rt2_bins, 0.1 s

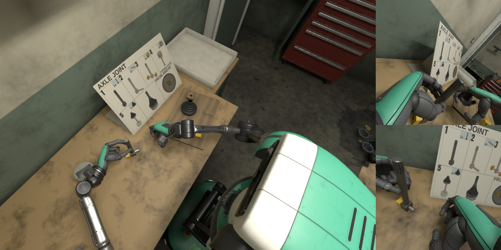R 492 -43 58, 5 37 -93, 98 -20 -3, 20, tips 16 23 107, 17 71 108, 7 44 74, -10 41 66, -22 39 60. L 547 66 101, -36 -88 -29, -92 39 -3, 12, tips 15 -31 124, 24 -59 125, 7 -59 126, -10 -43 56, -22 -42 51. Base. Camera 225 170 867, 23 -41 -88, -77 -63 9

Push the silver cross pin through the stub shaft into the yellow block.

0 118 109 132 137 128 143 201 128 128 128 128 128 128 128 128 128 128 128 128 128 128 128 131 135 130 128 127 131 255 128 128 128 128 128 128 128 128 128 128 128 128 128 128 128 128 128 128
